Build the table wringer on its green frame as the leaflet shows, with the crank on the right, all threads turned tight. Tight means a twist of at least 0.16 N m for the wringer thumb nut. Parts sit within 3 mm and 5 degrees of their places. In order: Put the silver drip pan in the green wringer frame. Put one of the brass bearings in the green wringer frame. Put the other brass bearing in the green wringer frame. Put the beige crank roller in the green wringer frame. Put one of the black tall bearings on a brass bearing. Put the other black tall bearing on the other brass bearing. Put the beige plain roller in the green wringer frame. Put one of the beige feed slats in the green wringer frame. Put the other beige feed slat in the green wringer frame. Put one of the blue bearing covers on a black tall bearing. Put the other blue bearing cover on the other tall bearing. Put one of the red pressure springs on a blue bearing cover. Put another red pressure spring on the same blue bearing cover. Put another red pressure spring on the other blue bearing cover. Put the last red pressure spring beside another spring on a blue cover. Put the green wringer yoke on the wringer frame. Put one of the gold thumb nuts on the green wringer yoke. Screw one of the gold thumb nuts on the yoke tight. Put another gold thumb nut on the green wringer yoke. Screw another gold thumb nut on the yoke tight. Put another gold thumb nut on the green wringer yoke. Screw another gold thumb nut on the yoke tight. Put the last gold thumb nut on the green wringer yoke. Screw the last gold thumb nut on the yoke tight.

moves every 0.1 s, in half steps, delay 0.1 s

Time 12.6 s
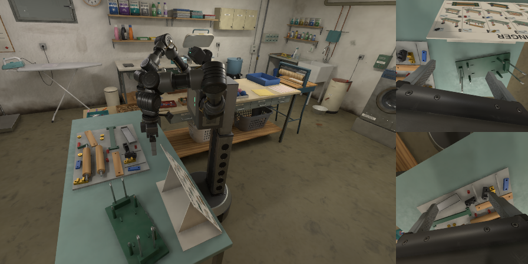C531 R418639539500600500525500403110e446543597 L454631429500600500525500403110e517552437

hold
R500496500 L500496500
R500488500e500488500 L500488500e500488500
R500476500e500476500 L500476500e500476500
R501464502e498462501 L501464502e499464498
R501456502e500456500 L501456502e500456500
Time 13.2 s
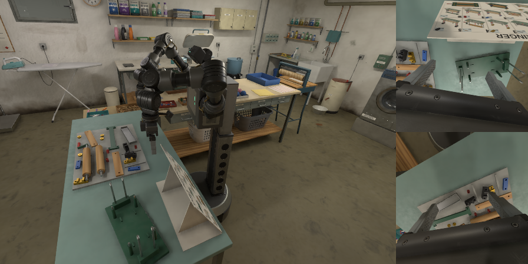C531 R418637538500600500525500403110e446541597 L454629428500600500525500403110e517550437

R501446502e502450501 L501446502e501450504
R500442500e505450503 L500442500e502448506
R500448500e502452501 L500446500e501452504
R500454500e500454500 L500452500e500454500
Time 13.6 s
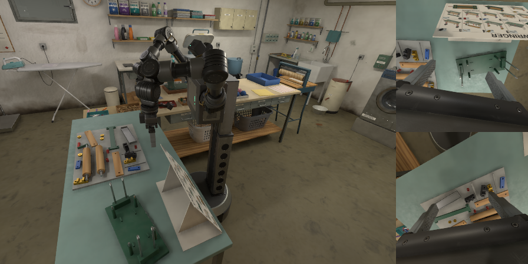C531 R418628539500600500525500403110e447532597 L454621429500600500525500403110e517541438

R500454500e500454500 L500454500e500454500
R500454500e500454500 L500454500e500454500
R500456500e500454500 L501456502e500456500
R501454502e500454500 L501454502e500454500
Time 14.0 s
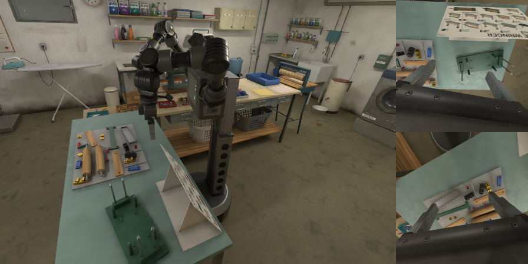C531 R418617539500600500525500403110e447523597 L454610428500600500525500403110e517532438

R501452502e500454500 L501454502e500454500
R501454502e498454501 L500456500e500454500
R500456500e498456501 L500456500e499456498
R500458500e500456500 L500456500e499456498
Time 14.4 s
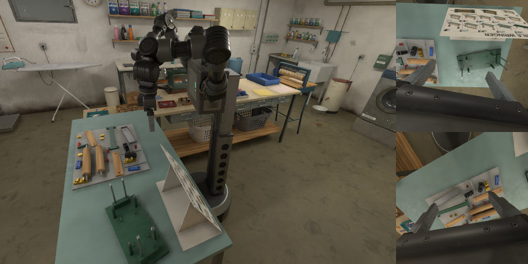C531 R418608539500600500525500403110e447514597 L454601429500600500525500403110e517523438

R500458500e500456500 L500456500e500456500
R500456500e500456500 L500456500e500456500
R500454500e500456500 L501456502e500456500
R501456502e500456500 L501456502e500456500
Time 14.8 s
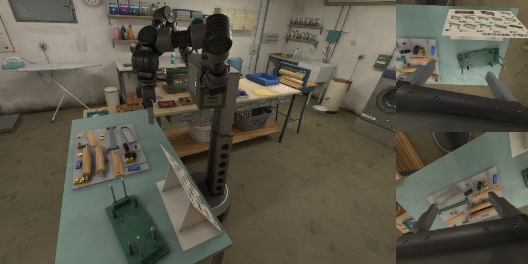C531 R418600539500600500525500403110e447505597 L454592428500600500525500403110e517514438

R501456502e500454500 L500454500e500456500
R500460500e498456499 L500460500e499458498
R500468500e495460497 L500468500e500462494
R500482500e495474497 L500482500e500476494
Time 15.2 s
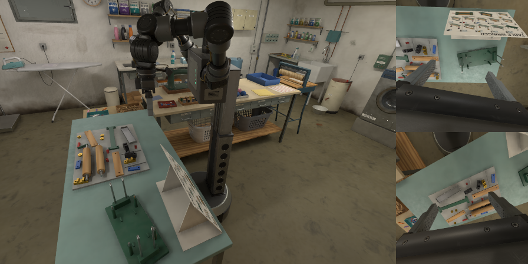C531 R418591539500600500525500403110e447496597 L454583429500600500525500403110e517505438

L500492500
hold
hold
hold
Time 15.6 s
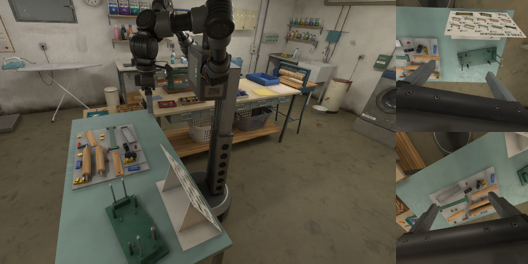C531 R418589539500600500525500403110e446493596 L454581428500600500525500403110e517502437

hold
R492522507500508500460
R482550510500516500460
R469584515500528500460e439548497
